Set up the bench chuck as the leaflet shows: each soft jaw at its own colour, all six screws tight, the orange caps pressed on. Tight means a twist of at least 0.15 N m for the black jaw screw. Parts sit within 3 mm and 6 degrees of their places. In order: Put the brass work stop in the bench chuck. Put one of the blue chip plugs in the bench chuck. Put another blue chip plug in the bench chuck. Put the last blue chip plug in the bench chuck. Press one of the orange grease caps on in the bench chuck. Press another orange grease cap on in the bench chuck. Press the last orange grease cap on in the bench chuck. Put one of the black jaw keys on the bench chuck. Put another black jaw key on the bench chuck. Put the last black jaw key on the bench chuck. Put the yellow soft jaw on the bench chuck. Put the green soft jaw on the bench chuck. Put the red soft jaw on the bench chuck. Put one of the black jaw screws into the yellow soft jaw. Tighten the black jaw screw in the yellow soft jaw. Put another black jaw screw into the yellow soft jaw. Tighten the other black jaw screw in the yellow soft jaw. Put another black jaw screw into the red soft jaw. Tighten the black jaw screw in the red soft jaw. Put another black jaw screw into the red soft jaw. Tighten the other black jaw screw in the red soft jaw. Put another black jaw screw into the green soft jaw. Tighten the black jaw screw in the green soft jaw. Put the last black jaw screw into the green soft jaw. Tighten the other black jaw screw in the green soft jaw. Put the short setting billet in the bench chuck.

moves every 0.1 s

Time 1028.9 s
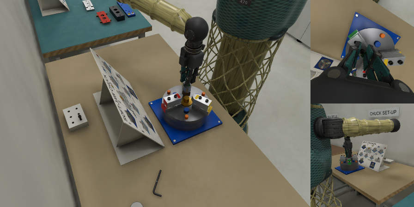C550 R535665427500600500562500422018e446587505

R501500500500450500500
R500500500500450500500e500493499
R500499500500450500500
R500499500500451500500e500493499
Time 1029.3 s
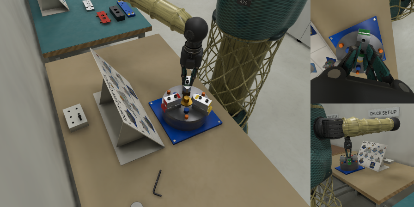C550 R535665427500600500599500487018e446584505

R500499500499458501500
R500500500500468500500e500498499
R500499499500482500500
R501501500500494500500
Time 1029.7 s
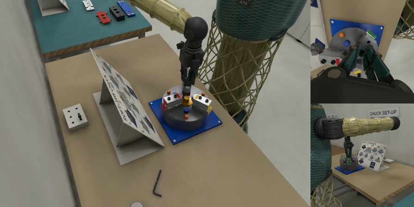C550 R535665427500600500596500527018e446582505

R501500500
hold
R500499500500501500482
R500500500500509500500
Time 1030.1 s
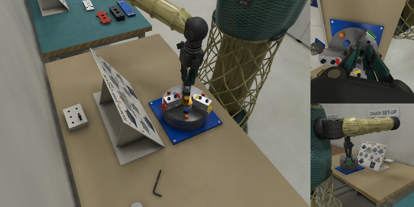C550 R535665427500600500597500525010e446582505

R500500500500520500500
R500500500500533500500
R500500500500544500500
R500500500500549500500e499512503
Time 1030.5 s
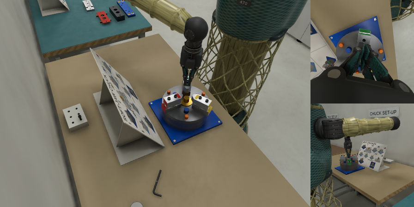C550 R535665427500600500595500470003e446582505

R500500500500550500500
R500500500500550499500e500509502
R500500500500550499500e500510503
R500500500500550500500
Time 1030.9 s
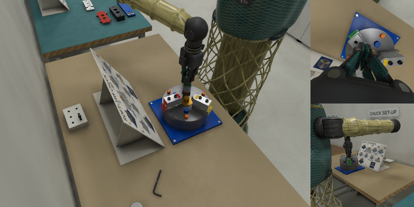C550 R535665427500600500548500412003e446588506

R500500500500550500500e500507501
R500500500500550499500
R500500500500550499500e500508502
R500500500500550500500
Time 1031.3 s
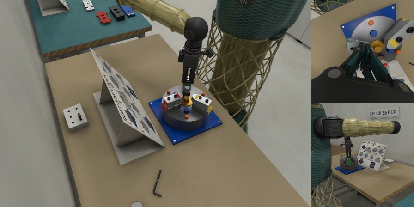C550 R535665427500600500473500404003e446591506

R500500500500550500500e500510502
R500500500500549499500
R500500500500549499500
R500500500500550500500e500507501
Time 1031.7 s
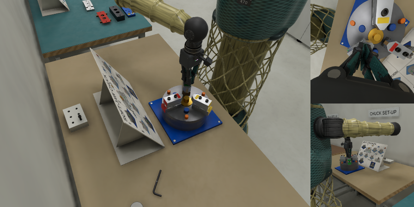C550 R535665427500600500414500449003e446594507

R500500500500551500500
R500500500500550499500e501509502
R500500500500550500500e501512502
R500500500500550500500
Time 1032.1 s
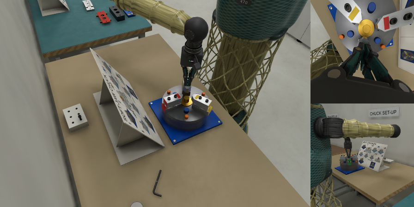C550 R535665427500600500403500523003e446598508

R500500500500550499500
R500500500500550499500e501509502
R500500500500549500500
R500500500501550500500e501511501
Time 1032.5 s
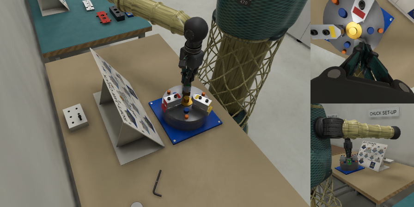C550 R535665427500600500446500584003e447602509

R500500500501550499500
R500500500500550500500e501510502
R500500500500543500500
R500500500500533500500
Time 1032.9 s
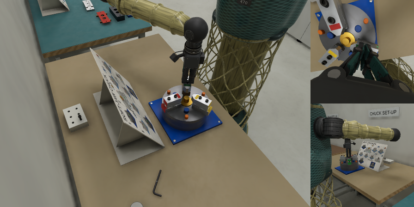C550 R535665427500600500512500599003e447606509

R500500500500521500500
R500500500500509500500e501505501
hold
hold
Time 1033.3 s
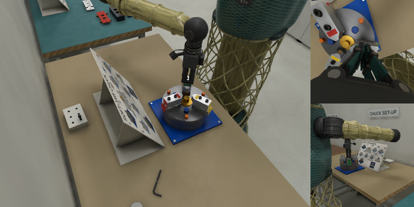C550 R535665427500600500525500597003e448607509

R500500500500498500514
R500500500500488500512
R500500500500477500500
R501499500500465500500e499492498
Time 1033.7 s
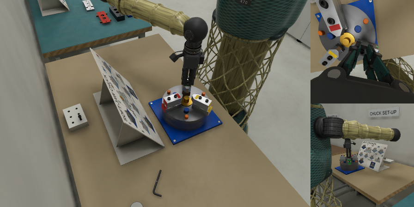C550 R535665427500600500501500600018e447606509

R501499500500455500500
R501500500500450500500e499491498
R500500500500450501500
R500500500500450501500e499492498
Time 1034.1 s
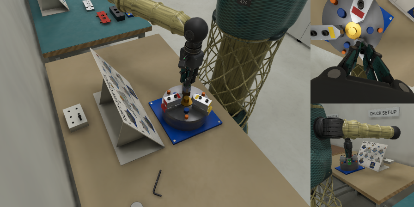C550 R535665427500600500432500573018e447602508

R500499499500450500500
R501500500500450500500e499492499
R501499500500450500500
R501500500500450500500e499492499
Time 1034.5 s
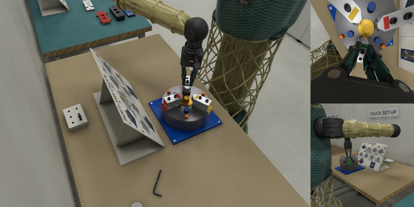C550 R535665427500600500400500506018e446598507

R500500500500450500500
R500499500500450500500e499493500
R500499500500450500500
R501500500500450500500e500492498
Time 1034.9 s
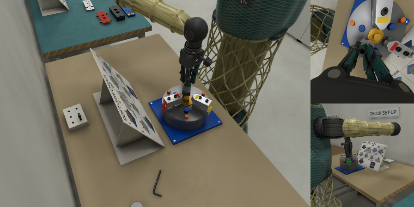C550 R535665427500600500424500435018e446594507

R501500499499450500500
R500500500499450500500e500494500
R500500500500450501500
R500499500500450501500e500493498
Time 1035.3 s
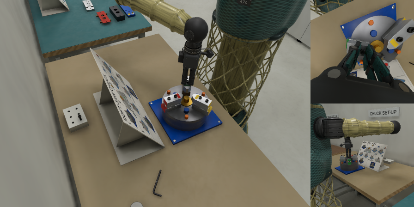C550 R535665427500600500491500400018e446590506

R500499499500450500500
R501500500500450500500e500493499
R501500500500451501500
R500500500500450501500e500492498
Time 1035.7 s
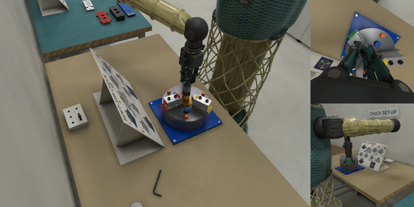C550 R535665427500600500562500422018e446587505

R500499500500450500500
R500499501500450500500e501495499
R500499500500450500500
R501500500500451500500e501494498
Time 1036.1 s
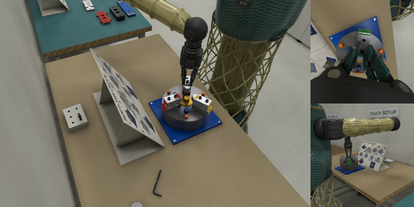C550 R535665427501600500599499487018e446584505

R501500500500459501500
R501500500500469501500e500497498
R500500500500482500500
R500500500500493500500
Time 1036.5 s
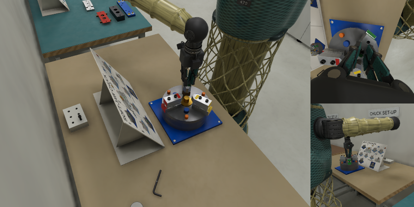C550 R535665427500600500596500527018e446582504

hold
hold
R500500500500512500482
R500500500500525500500
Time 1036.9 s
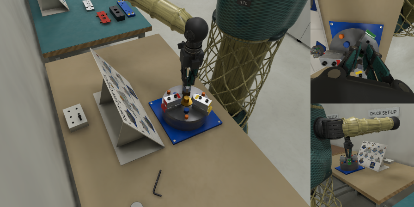C550 R535665427500600500599500515011e446582504

R500500500500536500500
R500500500500545499500
R500500500500549499500e500512503
R500500500500550500500
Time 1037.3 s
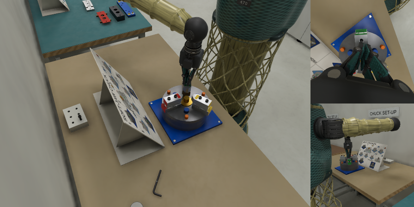C550 R535665427500600500586500449003e446584505

R500500500500550500500e500511502
R500500500500550500500
R500500500500550499500e500507502
R500500500500550499500e501509501
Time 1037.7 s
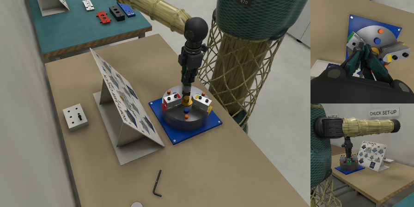C550 R535665427500600500527500404003e446588506

R500500500500550500500
R500500500500550500500e500507501
R500500500500550499500
R500500500500550499500e500510503
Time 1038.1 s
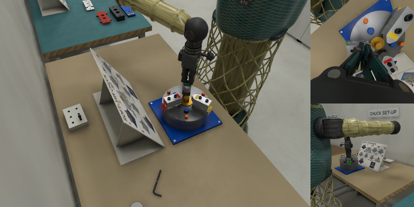C550 R535665427500600500452500412003e446591506

R500500500500550500500
R500500500500550500500e500509502
R500500500500550499500
R500500500500550499500e500509503
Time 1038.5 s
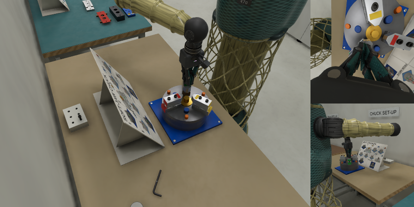C550 R535665427500600500404500470003e446595507

R500500500500550500500
R500500500500550500500e501509501
R500500500500550500500
R500500500500550500500e501511502
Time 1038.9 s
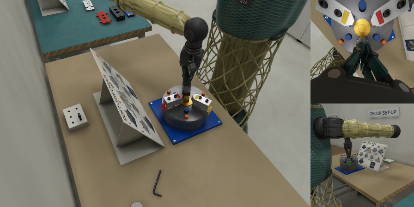C550 R535665427500600500411500545003e447599508

R500500500500550499500
R500500500500550499500e501511503
R500500500500550500500
R500500500500550500500e501508501
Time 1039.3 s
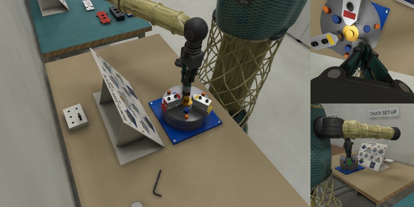C550 R535665427500600500467500594003e447603509

R500500500500549500500
R500500500500542499500e501510503
R500500500500531499500
R500500500500518500500
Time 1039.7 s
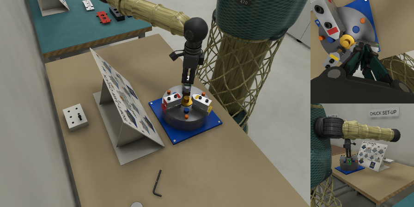C550 R535665427500600500523500597003e447607510

hold
R500500500500501500500
hold
R500500500500499500514
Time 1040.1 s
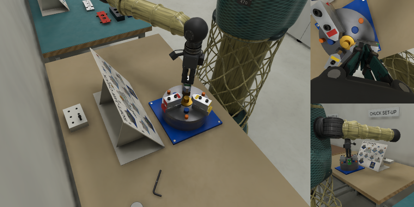C550 R535665427500600500525500597003e447607510

R500500500500491500512
R500500500500480500500e500499500
R500500500500466500500
R501500500500456500500
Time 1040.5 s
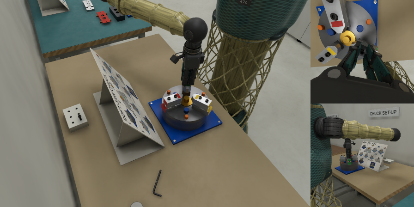C550 R535666427500600500486500599018e447606510

R501499500500451501500e499490497
R501499500500450501500
R500500500500450500500e500492498
R500499499500450500500
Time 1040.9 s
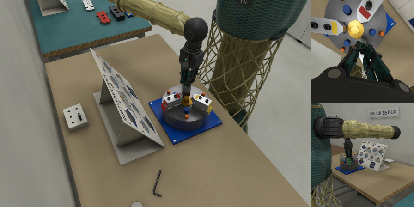C550 R535665427500600500422500562018e447601508

R500500500500450500500e500492498
R501500500500450500500
R501500500500451500500e499493499
R500499500500450501500
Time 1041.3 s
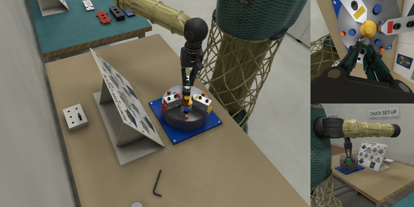C550 R535666427500600500400500491018e446597508

R500499500500450501500e499490498
R501499500500450500500
R501501500500450500500e499494500
R500499499500450500500
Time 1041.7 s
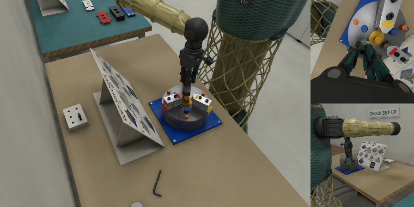C550 R535666427500600500435500424018e446593507

R500500500500451500500e500493499
R500500500500450500500
R501500500500450500500e500492498
R500499500500450500500
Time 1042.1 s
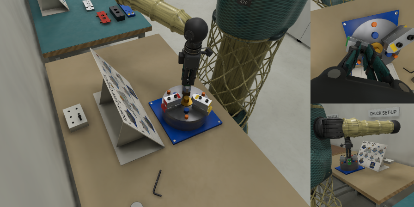C550 R535666427500600500506500400018e446590506

R500500500500450500500e500493499
R500499500499450500500e501494499
R501500500499450501500e500494499
R501500500500450501500
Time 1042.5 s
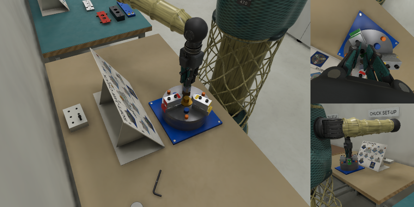C550 R535665427500600499574499433018e446587506

R501499500500451500500e501492498
R500499500500451500500e500495500
R500500500500450501500
R500500500500456501500e500495499
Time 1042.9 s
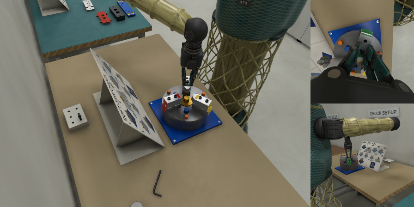C550 R535666427500600500600500501018e446583505

R500499499500466500500
R500500500500479500500
hold
hold
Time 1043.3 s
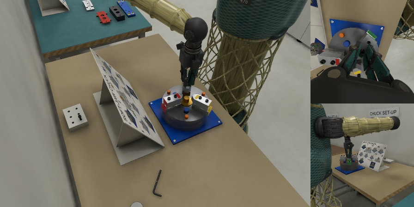C550 R535665427500600500596500527018e446582505

R501500500500502500482
R501500500500511500500
R501500500500523500500e500504500
R500500500500536500500
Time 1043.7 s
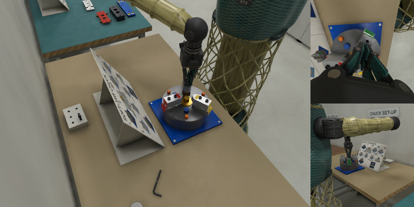C550 R535665427500600500600500502004e446582505

R500500500500545500500
R500500500500549500500e499511503
R500500500500550499500
R500500500500550499500
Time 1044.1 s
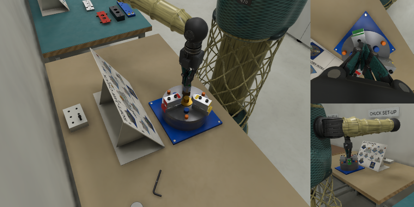C550 R535665427500600499575499433003e446586505

R500500500500550499500e500508502
R500500500500550500500
R500500500500550500500e500508501
R500500500500550499500
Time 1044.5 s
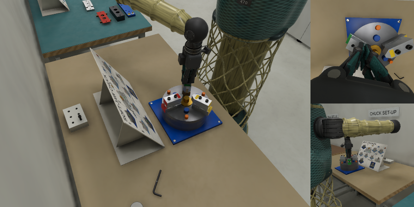C550 R535666427500600499507499400003e446589506

R500500500500550499500e500511503
R500500500500550500500
R500500500500550500500e500510502
R500500500500550499500
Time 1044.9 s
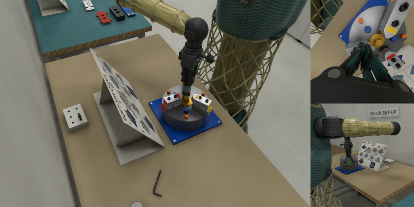C550 R535666427500600500436499423003e446593507

R500500500500550499500
R500500500500550499500e501507501
R500500500500549500500e500510502
R500500500500550500500
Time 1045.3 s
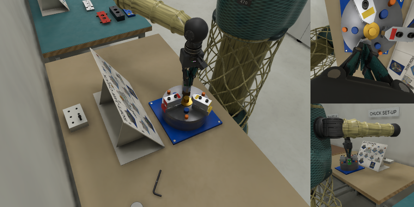C550 R535666427500600500401500489003e446596507

R500500500500550499500e501509502
R500500500500550499500
R500500500500550500500e501511502
R500500500500550500500
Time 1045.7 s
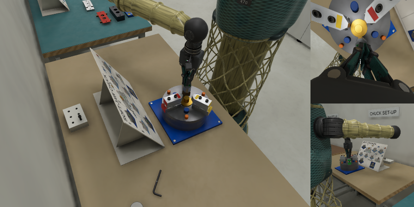C550 R535666427500600500421500561003e447600508

R500500500500549500500e501511502
R500500500500550499500
R500500500500550499500
R500500500501549500500e501510501
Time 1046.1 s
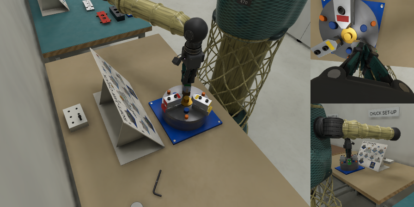C550 R535666427500600500485500599003e447604509

R500500500501541500500
R500500500500531500500
R500500500500519500500
hold
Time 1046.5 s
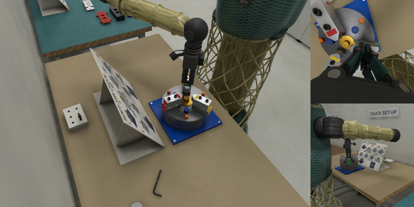C550 R535666427500600500525500597003e448607509

hold
R500500500500488500514
R500500500500476500512e499499501
R500500500500464500500
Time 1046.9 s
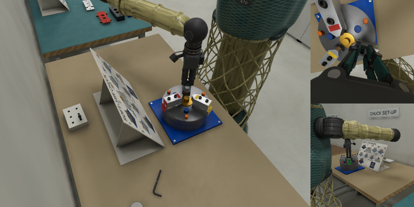C550 R535666427500600500501500600018e447607509

R501500500500454500500
R501500500500450500500e499490498
R501500500500450500500
R500500500500450500500e499490498
